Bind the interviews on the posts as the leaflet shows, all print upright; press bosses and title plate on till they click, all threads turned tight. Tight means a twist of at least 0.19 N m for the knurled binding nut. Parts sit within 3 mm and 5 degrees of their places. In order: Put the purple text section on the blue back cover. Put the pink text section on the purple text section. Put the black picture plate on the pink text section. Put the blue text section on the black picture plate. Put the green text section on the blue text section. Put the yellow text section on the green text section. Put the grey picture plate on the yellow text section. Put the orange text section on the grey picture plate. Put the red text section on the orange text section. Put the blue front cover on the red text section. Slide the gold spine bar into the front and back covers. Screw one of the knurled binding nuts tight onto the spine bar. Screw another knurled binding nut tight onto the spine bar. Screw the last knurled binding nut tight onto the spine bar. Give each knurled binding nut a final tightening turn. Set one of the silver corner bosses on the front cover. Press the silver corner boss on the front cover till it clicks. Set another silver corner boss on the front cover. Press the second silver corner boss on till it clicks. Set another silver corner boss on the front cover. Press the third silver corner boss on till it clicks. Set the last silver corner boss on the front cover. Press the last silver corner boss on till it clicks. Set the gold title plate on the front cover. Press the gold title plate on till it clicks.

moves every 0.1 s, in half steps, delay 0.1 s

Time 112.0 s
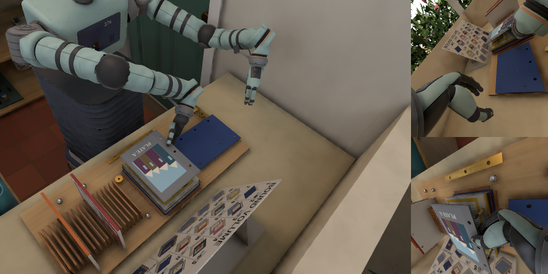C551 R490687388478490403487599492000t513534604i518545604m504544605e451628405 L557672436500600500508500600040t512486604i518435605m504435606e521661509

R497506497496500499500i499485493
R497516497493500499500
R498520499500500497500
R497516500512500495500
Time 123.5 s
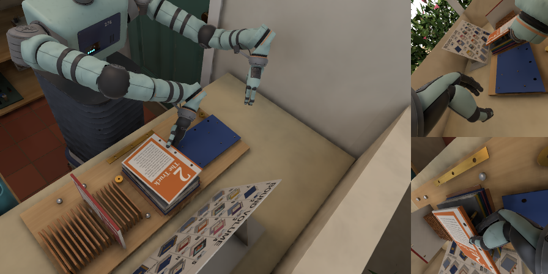C551 R491690388467490406498600491001t515530605i518544604m504543604e451636404 L557672436500600500508500600040t512486604i518435605m504435606e521661509

R497510500533500488500m500496498
R497510500538500485500i501488494m500498499
R498508499536500485500t503534484i502489494m501495497
R498510499530502489500
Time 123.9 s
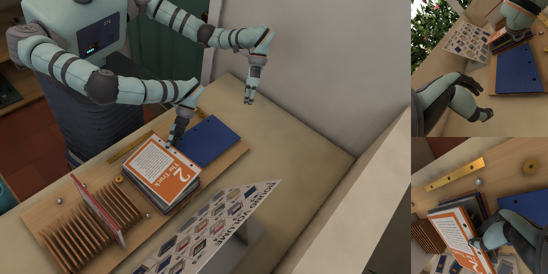C551 R491691388467516407507599514002t514526606i515540602m503540603e446635396 L557672436500600500508500600040t512486604i518435605m504435606e521661509

R497510497518502494500
R497510497
Rt503538483
hold
R497508497502500501500
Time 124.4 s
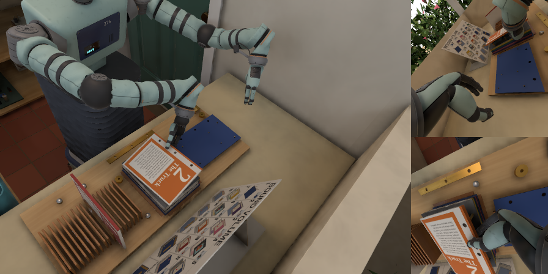C551 R491691389468526409511597523002t514524606i516538601m505538602e443635391 L557672436500600500508500600040t512486604i518435605m504435606e521661509

R497504497492500504500
R497500497480500509500
R497494500474500512500
R497486500470500514500t502535484i501490495m499496498
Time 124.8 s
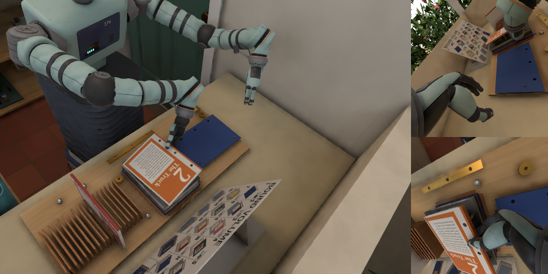C551 R491691388467517407507599515001t515526606i516539602m505539602e445635394 L557672436500600500508500600040t512486604i518435605m504435606e521661509

R497482500469500513500t502532485i501487493m499493497
R496482502471500510500t502530485i501485492m500491495
R496486502483500504500
L496496502
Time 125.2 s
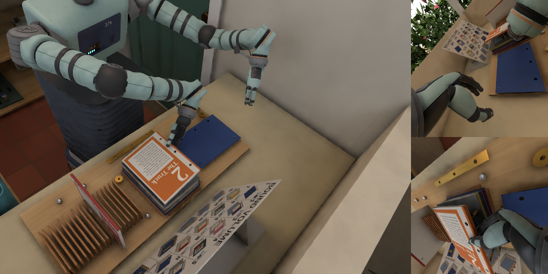C551 R491687388466492406498600493000t515529605i516543603m502541603e450633403 L557672436500600500508500600040t512486604i518435605m504435606e521661509

R497496500
Rt500530486i500484491m502493496
hold
hold
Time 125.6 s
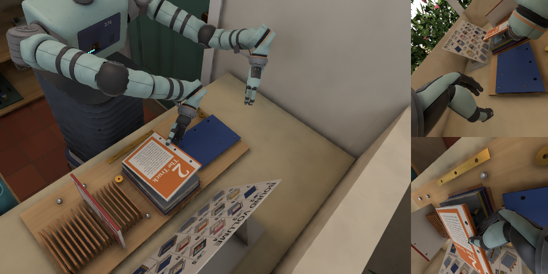C551 R491687388466491406497600491000t516529605i517542603m502540603e451633403 L557672436500600500508500600040t512486604i518435605m504435606e521661509

hold
hold
R496498499t499530486m502492495
R493498496
hold
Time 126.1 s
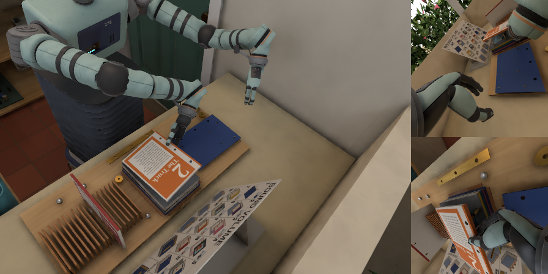C551 R491687388466491406498600491000t516529605i516542603m503541603e451633403 L557672436500600500508500600040t512486604i518435605m504435606e521661509

Rt498530486m500492496
hold
hold
R497498500499498507500
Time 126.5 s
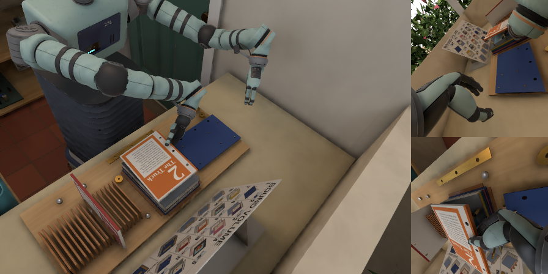C551 R490687388466491406498600491001t516528606i517541603m507542604e450633403 L557672436500600500508500600040t512486604i518435605m504435606e521661509

R496498502500496513500
R497498503500494513500
R497498503498494512500
hold
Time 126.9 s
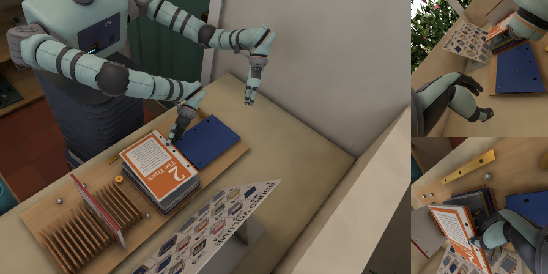C551 R491687388470488405491599491001t515528606i517541603m507542604e451634404 L557672436500600500508500600040t512486604i518435605m504435606e521661509

hold
R496498499500500500500
hold
R497496500t500530486m498491494
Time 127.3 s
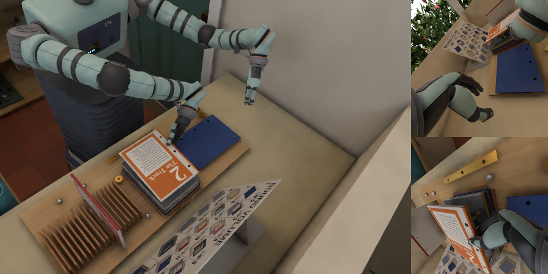C551 R491687388472487405488599490001t515528606i517541603m507542604e451634404 L557672436500600500508500600040t512486604i518435605m504435606e521661509

hold
hold
Ri500484491m502490493
R496502502498496499500
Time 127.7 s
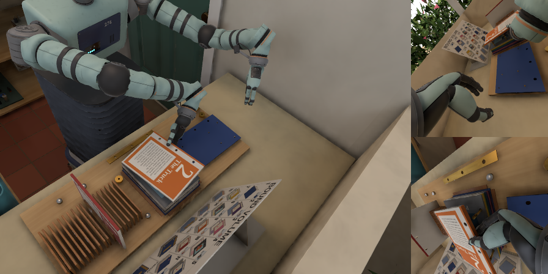C551 R491687388472487405488599490000t514529606i516542603m502541602e451634404 L557672436500600500508500600040t512486604i518435605m504435606e521661509

R495510503498492493500
R495516503499492492500
R496516502505494494500
R497510500519498492500
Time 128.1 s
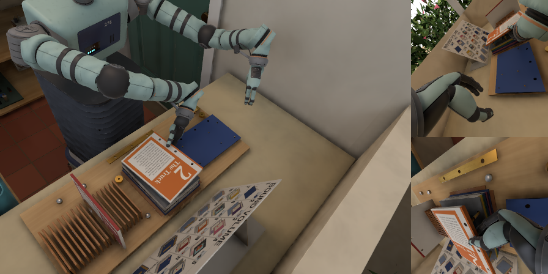C551 R491690389475488404492599490000t514528606i517542603m503541603e451635403 L557672436500600500508500600040t512486604i518435605m504435606e521661509

R497506500536500488500i500486492m501492496
R496504499544500487500t501534485i500488493m500495497
R497506497541500487500
R497506497528500492500t502538483i500492496m500500501
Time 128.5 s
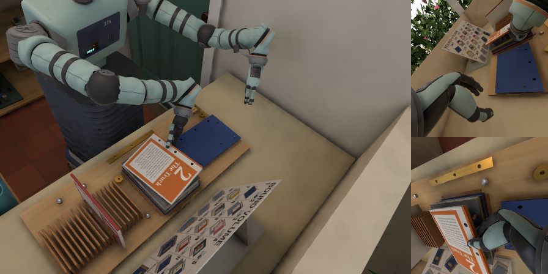C551 R491691389477512403500599512000t514524606i517538601m504536600e445635394 L557672436500600500508500600040t512486604i518435605m504435606e521661509

R497506497515500497500m499500501
hold
Rm500499499
hold
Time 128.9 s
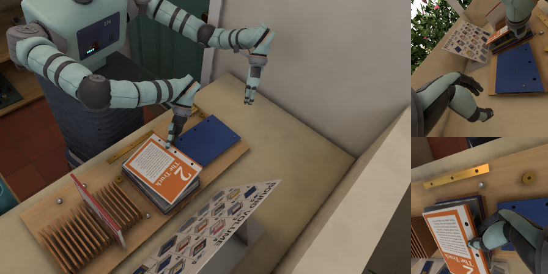C551 R491691389478524406504597524002t515523606i517538602m504537601e442635390 L557672436500600500508500600040t512486604i518435605m504435606e521661509

R497508497497502503500
R497506497489502504500
R497502497482500506500
R497496497478500508500i500491495
